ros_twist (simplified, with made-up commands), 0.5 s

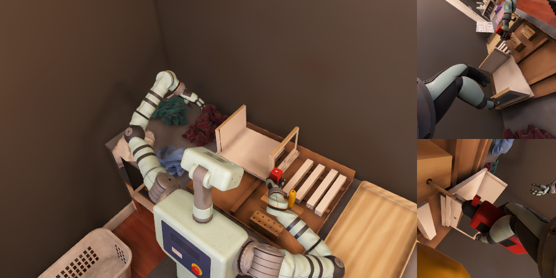R 516 -30 199, 96 -4 -28, 6 100 5, 12, tips 11 22 105, 19 52 101, 4 42 97. L 501 439 401, 26 0 -97, -33 94 -9, 40, tips 13 -13 105, 18 -65 105, 4 -65 105. Base. Camera -336 -485 1373, 50 52 -69, 65 -75 -9

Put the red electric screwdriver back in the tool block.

right_twist: {linear: {x: 0.000, y: 0.000, z: -0.076}, angular: {x: 0.00, y: 0.00, z: 0.00}}
right_gripper: {position: 0.000}
right_thumb: {thumb_x: 0.000, thumb_y: 0.000, thumb_z: 0.000}
right_index: {index_x: 0.000, index_y: 0.000, index_z: 0.000}
right_middle: {middle_x: 0.000, middle_y: 0.000, middle_z: 0.000}
left_twist: {linear: {x: 0.000, y: 0.000, z: 0.000}, angular: {x: 0.00, y: 0.00, z: 0.00}}
left_gripper: {position: 0.040}
left_thumb: {thumb_x: 0.000, thumb_y: 0.000, thumb_z: 0.000}
left_index: {index_x: 0.000, index_y: 0.000, index_z: 0.000}
left_middle: {middle_x: 0.000, middle_y: 0.000, middle_z: 0.000}
cmd_vel: {linear: {x: 0.000, y: 0.000}, angular: {z: 0.000}}
